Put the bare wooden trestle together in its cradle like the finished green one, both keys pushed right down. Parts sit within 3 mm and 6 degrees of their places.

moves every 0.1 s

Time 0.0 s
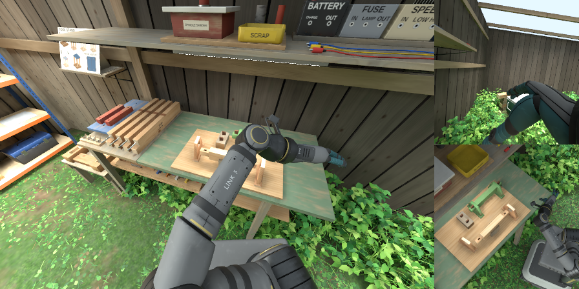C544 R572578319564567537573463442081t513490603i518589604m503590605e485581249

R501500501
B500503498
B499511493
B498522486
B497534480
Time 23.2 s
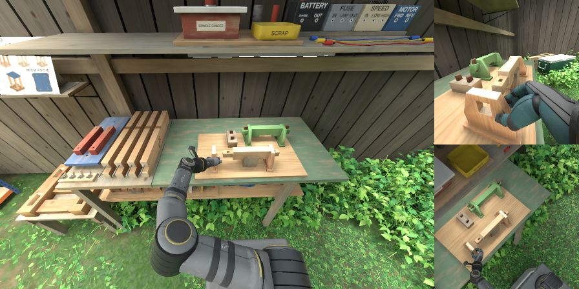C544 R498652381501568573600500498013t513527604i519552605m504553605e479596272

R508499501502493500500
R520500501
R532500501
R533500501
R527499501
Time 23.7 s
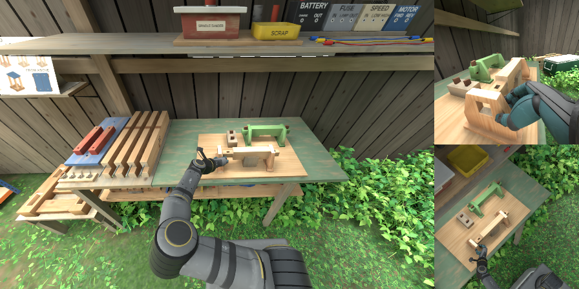C544 R507652382497567574600500504013t513527604i519552605m504553605e479594271

R523499501
R525499501
R529499501
R530500501
R526500501
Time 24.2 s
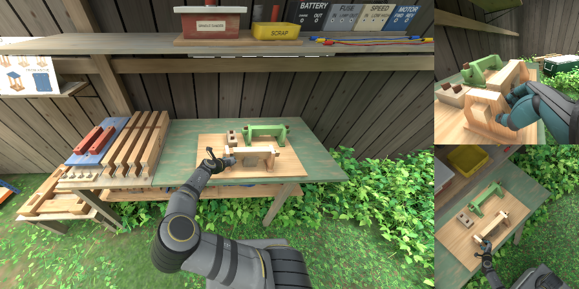C544 R517652382497567574600500504013t512527604i519552605m504553605e480592273

R520500501
R514499501
R509499501
R506499501
Rt506531485
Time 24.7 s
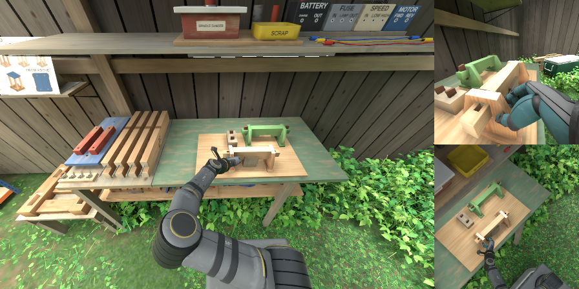C544 R522652382497567574600500504013t512526604i519551605m504553605e481591274

hold
hold
hold
R501500501t503517495i499490497m500494498
R500500501t499500500i500500501m500500501e501499501
Rt500499500i500501500m500501500e501499501
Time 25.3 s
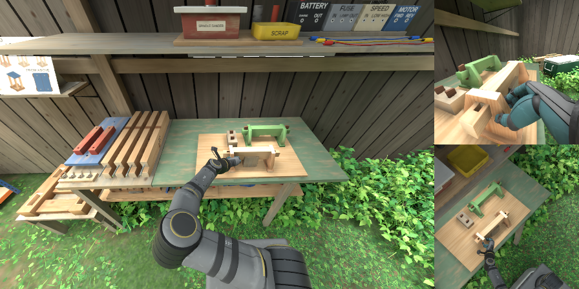C544 R522652382497567574600500504014t513525605i519552605m504553606e481591274

Rt500499500i500502500m500502500
Rt500499499i500502499m500502499
Rt501498499i500503499m500503499
Rt501497500i500503500m500503500
Ri500502500
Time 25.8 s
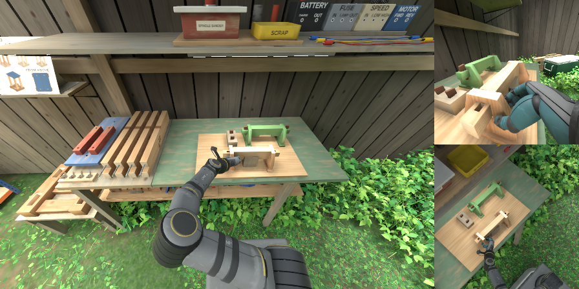C544 R521652382497567574600500504021t513522604i519556605m504556605e481590274

Rm500501500
Ri499500500
R501495500t500495500i499506500m500505500
R501488499t500490500i499512500m500511500
R501475497t500485500i500516500m500516500
R501461495t500482500i500518500m500517500
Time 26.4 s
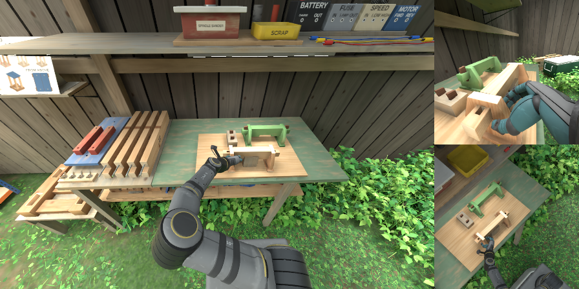C544 R521648382497567574600500504041t513513605i518566605m504566605e482588273

R501453494t500485500i500514500m500514500
R502451493
R502457495
R502467496e511480490
R501480498e508486495
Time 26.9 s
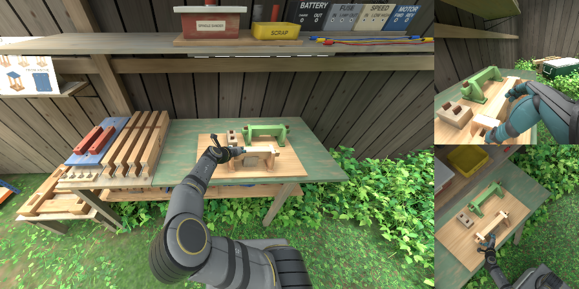C544 R521630379497567574600500504070t513498605i518580605m504580605e486578267

R502490499500500500500e505492498
Re501498499
R501499501
hold
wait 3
R500500501
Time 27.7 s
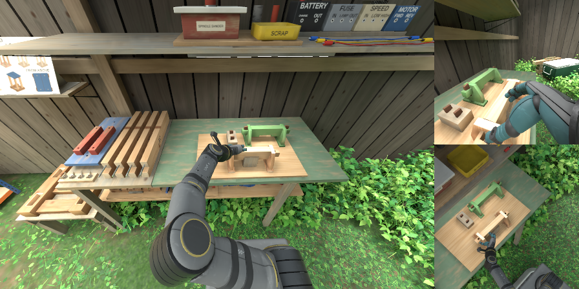C544 R522628379497567574600500504070t513498605i518580605m504580605e488576266

hold
hold
hold
B501500500
B509503500
B523508501
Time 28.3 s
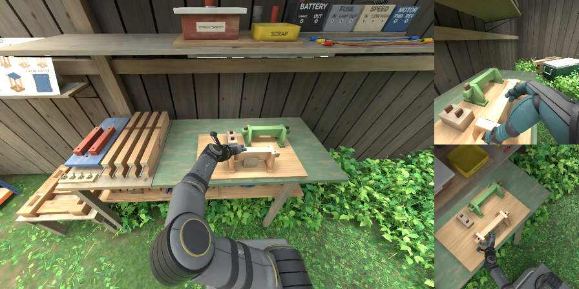C543 R521627379497567574600500504070t513498605i518580605m504580605e487576267

B538514502
B546517502
B547517502
B539513502
B526509501
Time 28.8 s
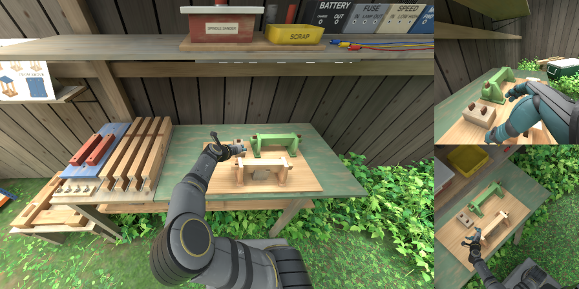C544 R522628379497567574600500504070t513498605i518580605m504580605e488576264

hold
hold
hold
hold
hold
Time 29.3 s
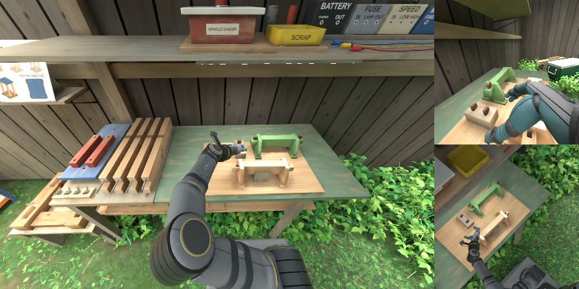C544 R521628379497567574600500504070t513498605i518580605m504580605e487576267

hold
Rt500499500i499502500m499491498
Rt500496500i497505500m500475490
Rt500493499i496507499m501461472
Rt500493499i496506499m502466462
Ri497504499m502480468
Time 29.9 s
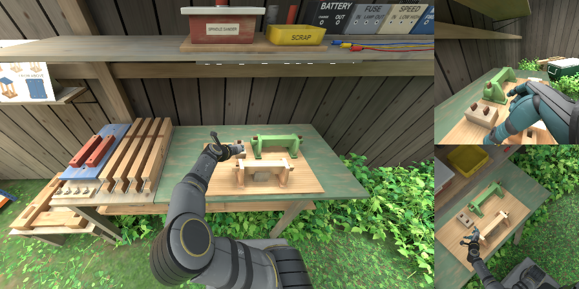C544 R521628379497567574600500504061t513492604i514587605m504543581e487576267

hold
Rm500499493
Rm500500497
hold
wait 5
R505505508t500510501i500494501
